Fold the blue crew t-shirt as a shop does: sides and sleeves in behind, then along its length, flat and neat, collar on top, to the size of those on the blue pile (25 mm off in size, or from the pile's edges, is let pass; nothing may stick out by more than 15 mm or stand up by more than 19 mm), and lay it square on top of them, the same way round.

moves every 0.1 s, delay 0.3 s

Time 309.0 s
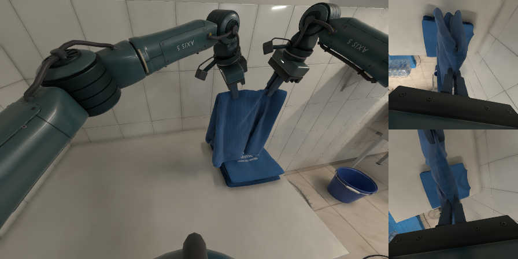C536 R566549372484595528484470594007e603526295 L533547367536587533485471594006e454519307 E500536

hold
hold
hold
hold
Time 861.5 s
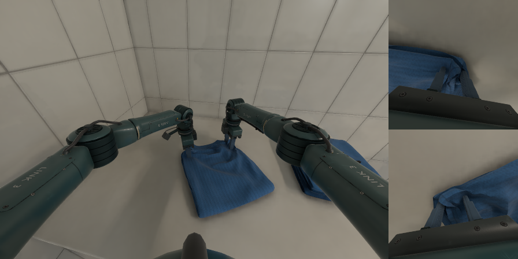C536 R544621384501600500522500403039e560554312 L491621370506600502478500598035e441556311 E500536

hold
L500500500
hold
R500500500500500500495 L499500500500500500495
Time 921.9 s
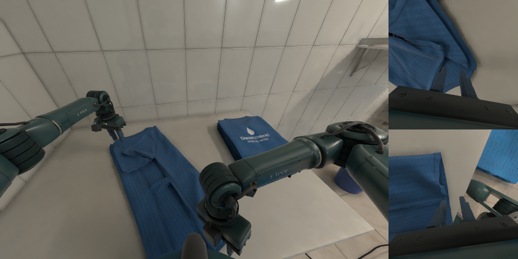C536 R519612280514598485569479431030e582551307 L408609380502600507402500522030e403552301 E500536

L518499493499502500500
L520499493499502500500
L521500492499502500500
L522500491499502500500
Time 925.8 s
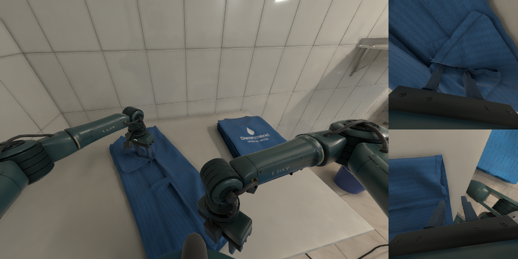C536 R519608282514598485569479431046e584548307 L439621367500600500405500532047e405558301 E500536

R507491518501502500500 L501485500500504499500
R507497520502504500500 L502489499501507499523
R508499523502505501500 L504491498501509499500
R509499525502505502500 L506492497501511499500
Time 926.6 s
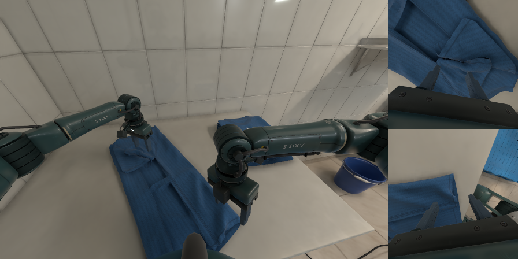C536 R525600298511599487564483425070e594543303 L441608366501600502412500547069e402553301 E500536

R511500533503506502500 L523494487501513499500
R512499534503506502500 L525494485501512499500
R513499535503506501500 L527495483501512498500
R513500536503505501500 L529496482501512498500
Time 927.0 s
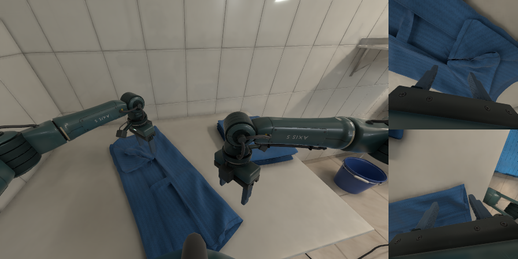C536 R530600312508599490557487419070e598543300 L449605361503600503423501563070e402553300 E500536

R512500536503505502500e502497499 L531497481500512499500
R513500535503505502500 L533497480500512499500
R513499535503505501500 L533497479501511499500
R512500534502505501500 L532498479501510499500
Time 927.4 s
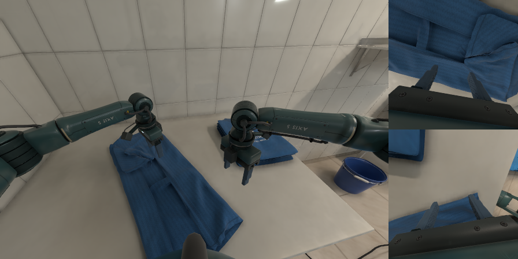C536 R536599327505600493550492414070e600543299 L461603354506600504436501577070e404553302 E500536

R511500533502504501500 L531499481501510499500
R511500531503504501500 L531499481500509499500
R510500528503504501500 L529499482500508499500
R509500525502503501500 L525499484500507499500
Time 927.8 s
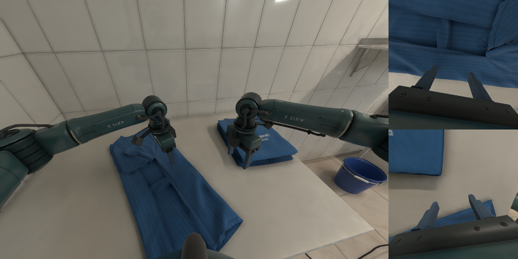C536 R541599342503600496544495410070e599543300 L476602345507600504449500586070e409553304 E500536

R508500522501503501500 L521500487500506499500
R506500518 L518500489500505499500
R504500510501501500500 L510500494
L503500498
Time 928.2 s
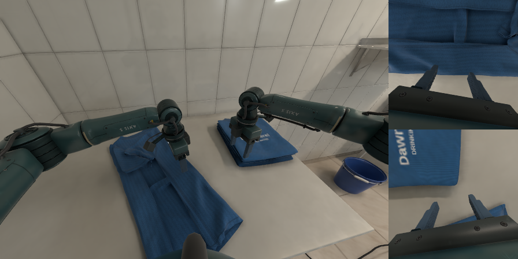C536 R545599354501600499539499408070e596543301 L488602338509600504460500592070e415554307 E500536

hold
hold
hold
B494499504
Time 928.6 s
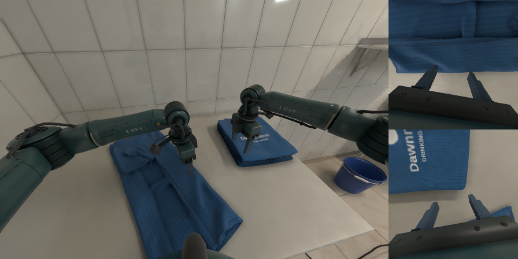C536 R547599358500600500538500407070e596543302 L492602335510599503463500593070e416554307 E500536

B482497510
L500499499501500500500 B469495517
B459493522
B451491527
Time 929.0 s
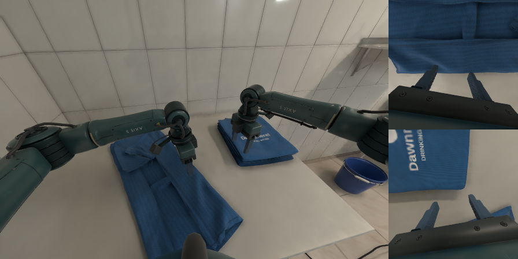C537 R547600358500600500538499407070e596543301 L491602335510599503463501593070e416554306 E500536

B444489532
B439488534
B438488535
B439489534
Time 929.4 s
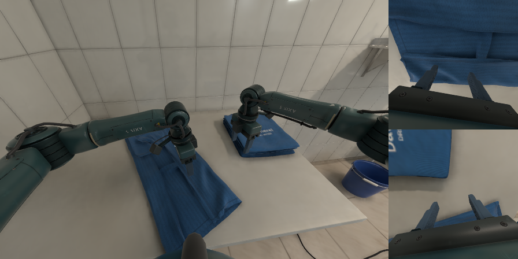C536 R547599358501600500538500407070e596543302 L491602335510599504463500593070e416554307 E500536

B443489532
L500500500 B449490528
B458492524
B468495519
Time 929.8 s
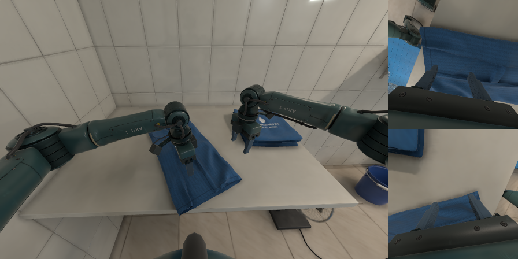C536 R547599358501600500538500407070e596543302 L492602335510599504463500593070e416554307 E500536

B480497512
B491498505
hold
hold
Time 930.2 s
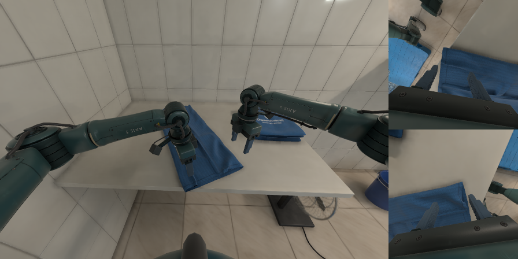C536 R547599358501600500538500407070e596543302 L492602335510599504463500593070e416554307 E500536

hold
hold
hold
hold
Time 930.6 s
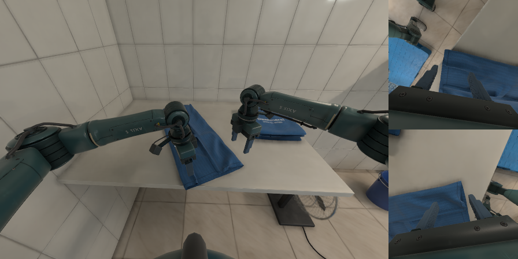C536 R547599358500600500538500407070e596543302 L491602335510599504463500593070e416554307 E500536

R499503499500500500495 L501502500500500500495
R498505497 L501505499501500501500
R497508496500500501495 L502508498502500502495
R496510496 L502509498502500502495
R496512495501500501495 L503510498502500501500
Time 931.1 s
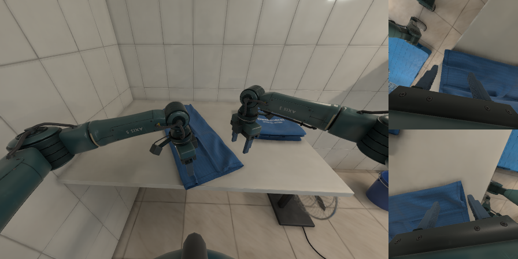C536 R546600357500600500538500407065e596544302 L492603335509599505463499593065e417555307 E500536

R495513494501500502500 L503511498502500501495
R496513494 L502511498503500502500
R496514495500500502500 L502512498503500503500
R497515496501500502500 L501513498503499503500
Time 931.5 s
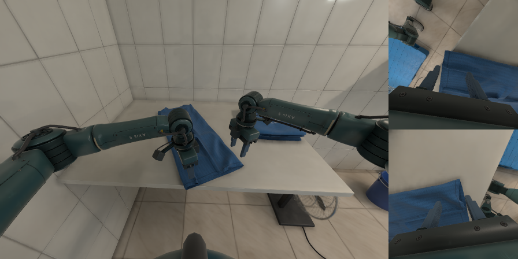C536 R545605355498600501538502407055e597546301 L493607334507599508463495593055e418556307 E500536

R497516496 L501513498502499502500
R497516496500500501500 L501513498502500501500
R498515497 L501514498
R500515497 L501513498501500501500
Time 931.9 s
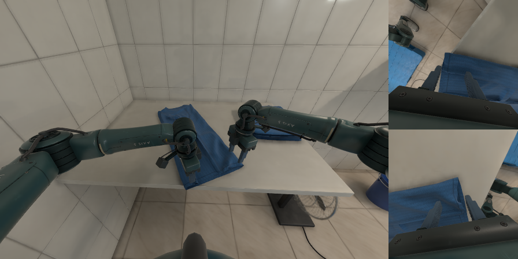C536 R543612353496600502537503407055e598550300 L493613334503599512462490592055e420558307 E500536

R500515497 L501512499501500501500
R499513498 L501510499502500500500
R499512499 L500509499
R500509499 L499508499
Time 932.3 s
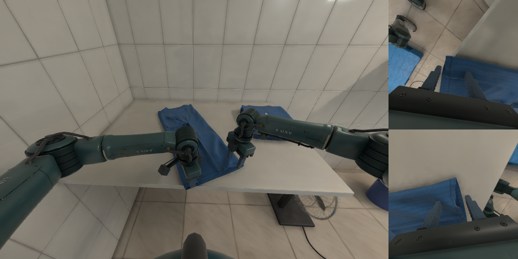C536 R543619352496600502537503407055e598553300 L494618333501599514463488592055e421561307 E500536

R500507500 L500506500500500501500
R500504500 L500503500
hold
hold
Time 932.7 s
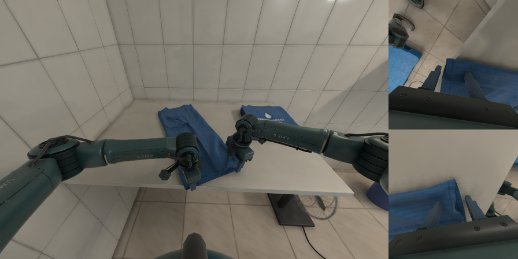C536 R543623352496600502537503407055e598555299 L494622333501599515463486592055e421562307 E500536

hold
L500501500
R500501500
R500502500 L500502500
R500502500
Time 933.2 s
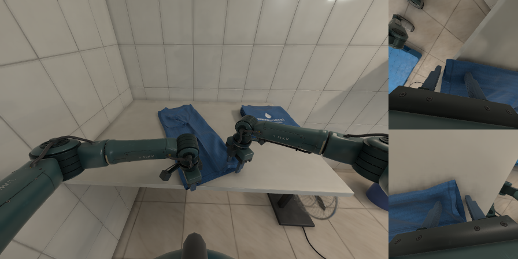C536 R543623351496600502537503407055e597555299 L494622333501599515463486592055e421562307 E500536

R499502500 L500502500
R499502500 L500502501
R500502500 L500502501
R500502500 L500502500
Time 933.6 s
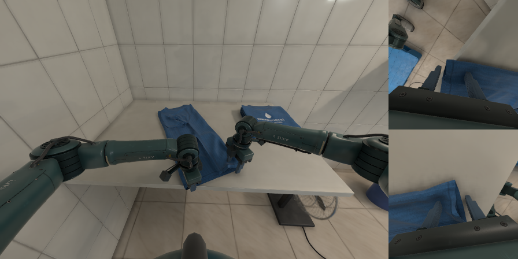C536 R542624351496600502537503407055e597555300 L494623333501599515463486592055e421563307 E500536

R500502500 L500502500
R500502500
R500502500 L500502501
R500502500
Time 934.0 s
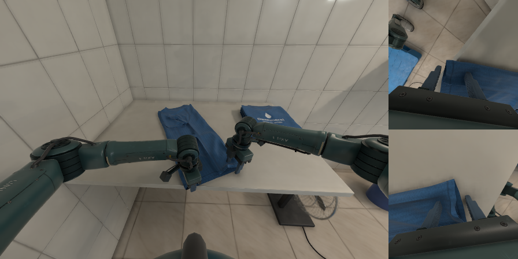C536 R542625352496600502537503407055e597556300 L494624333501599515463486592055e421563306 E500536

L500502500
L500502500
hold
hold
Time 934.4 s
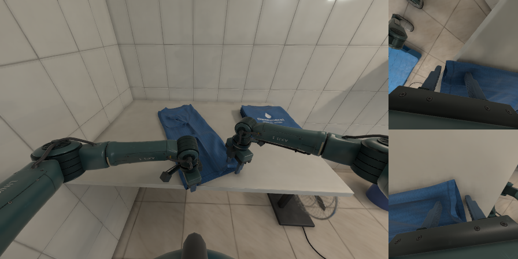C536 R542625352496600502537503407055e597556300 L494624333501599515463486592055e421564306 E500536

hold
R500503500501500501500
R500503499502500501495 L501502500500500500495
R501503497 L501501498
R502503496500500500500 L501501496500500500495
R502503495500500500495 L502501496500500500495
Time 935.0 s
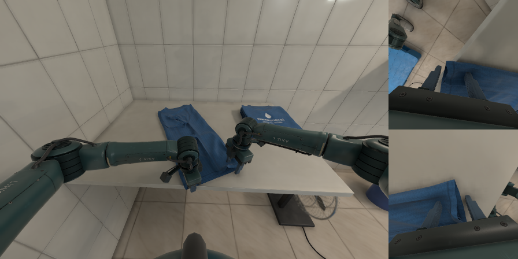C536 R542625352495600504537506407053e598556299 L494625333501599516463486592053e421564307 E500536

R503503493 L502501495499500500495
R503503494499500500495 L502501494499500499495
R503503494 L502500495499500499495
R502503496499500500495 L502501497500500500495
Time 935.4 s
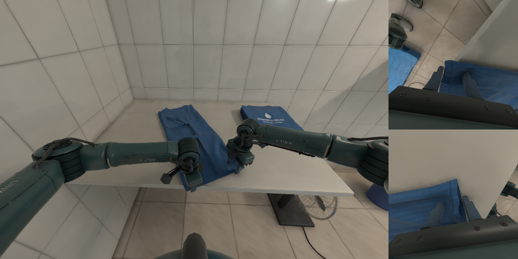C536 R543625350494600505538507408044e600556298 L495624331501599516463485592043e422564307 E500536

L501501498500500500495
R501503499499500500495 L500501499499500500495
L500501500499500500495
R501503499499500500495 L500501500500500500495
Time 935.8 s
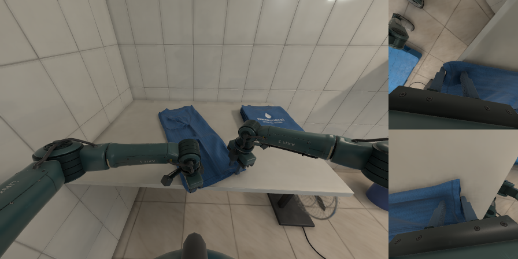C536 R543625349494600505538507408035e601556297 L495624330501599516462485592034e422564307 E500536

hold
hold
hold
hold
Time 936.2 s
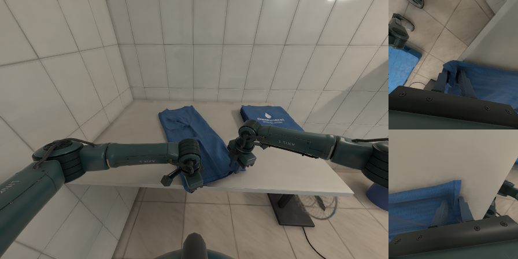C536 R543625349494600505538507408026e601556297 L495624330501599516462485592026e422564307 E500536

hold
R502503496499500499495 L501501498499500500495
R503503494 L502501496
R504502493499500500495 L503501494
R504502494 L503501494500500500495
R502502496499500500495
L500501498500501500495
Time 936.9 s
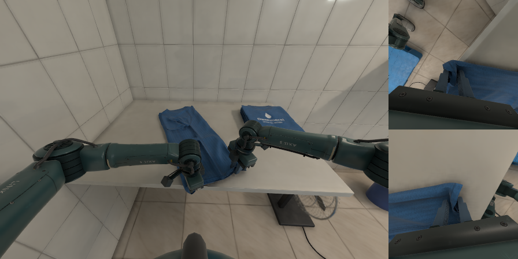C536 R544625347494600505538507408018e602556296 L496624329501599516462486592022e422564307 E500536

R501502499500501499496
L500500500499500500497
R501503499499500500497
L500501501500500500497
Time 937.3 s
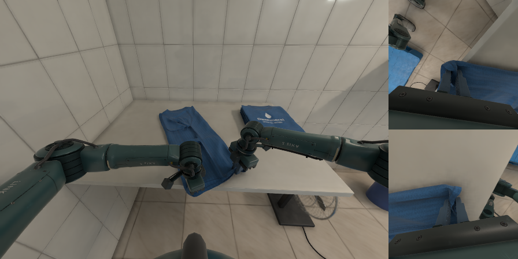C536 R544625346494600505538507408010e603555296 L496624327501599516463486592012e422564307 E500536

R501503500499500500497
hold
R502504499
L500500500500500500497
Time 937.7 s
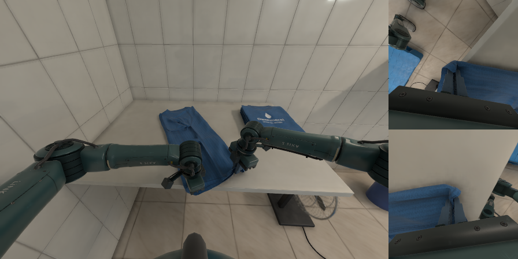C536 R544624346494600505538507408005e603555296 L496624328501599516463486592004e422564307 E500536

hold
R502504499500500499505
L501501501500500500505
R502503499 L501500500
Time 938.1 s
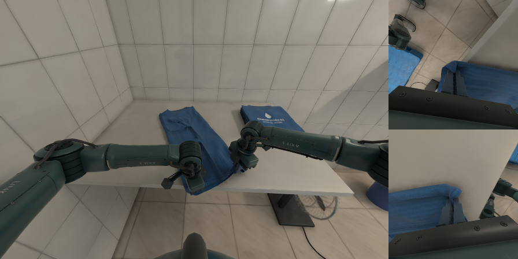C536 R544624346494600505538507408005e603555296 L496624327501599516463486592004e422564307 E500536

R502500498500500500500 L501497498
R503496496 L501493497501500500500
R503492495501500501500 L502490495502500500500
R503489495502500501500 L502488494502500500500
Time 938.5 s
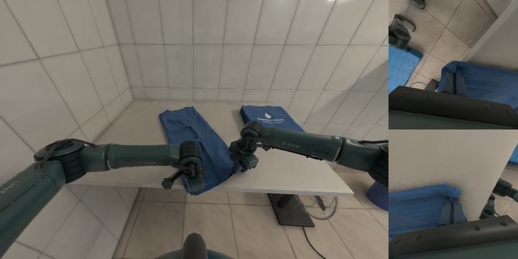C536 R545624346494600505538507408005e604555295 L496624327501599516463486592004e422564307 E500536

R504487494503500501500 L502487494502500500500
R503485494503500501500 L502485493502500501500
R503484494504500501500 L503483493502500501500
R503482494504500501500 L503482494502500500500
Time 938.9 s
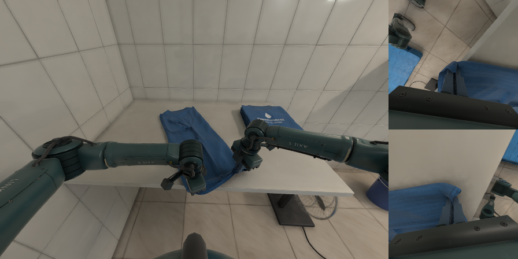C536 R546620343493599508538511408004e607553292 L497619325501598519463483591004e422562307 E500536

R503481495503500501500 L502482494502500500500
R503480495502500501500 L501481494
R503479494 L502479494501500500500
R503478494 L502478494
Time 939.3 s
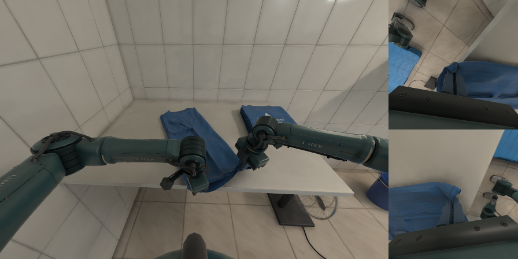C536 R547612341491599514538516409004e611550289 L498611322500598522463480591004e423558308 E500536

R502478495 L502478494
R502478495 L502478495
R502478495501500500500 L502477495
R503478495e504489496 L502477494
